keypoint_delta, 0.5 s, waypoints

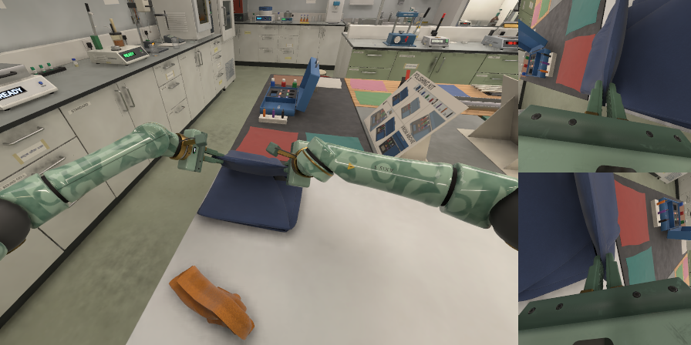R 87 388 484, -17 67 72, 14 -71 69, 7. L -125 387 529, 61 62 49, -16 71 -69, 9. Base. Head 10 40. Camera 1344, 0 64 76, 100 0 0

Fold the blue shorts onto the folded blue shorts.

R496514485500501497499509492 L496516485500499497499506492 B500500500
